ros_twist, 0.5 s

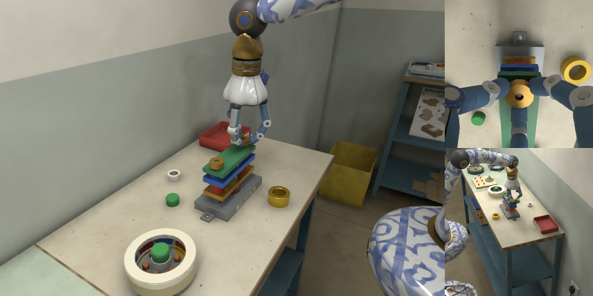R 531 55 125, 1 -1 -100, -87 50 -1, 23, tips 0 -19 145, 17 10 145, -17 10 145. Base. Camera 252 610 431, 46 -75 -47, -86 -52 0

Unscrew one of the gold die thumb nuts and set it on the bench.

twist: {linear: {x: 0.001, y: 0.000, z: -0.001}, angular: {x: -0.01, y: 0.01, z: 1.34}}
gripper: {position: 0.008}
thumb: {thumb_x: 0.000, thumb_y: -0.013, thumb_z: 0.007}
index: {index_x: 0.015, index_y: 0.010, index_z: 0.012}
middle: {middle_x: -0.016, middle_y: 0.009, middle_z: 0.013}
cmd_vel: {linear: {x: 0.000, y: 0.000}, angular: {z: 0.000}}
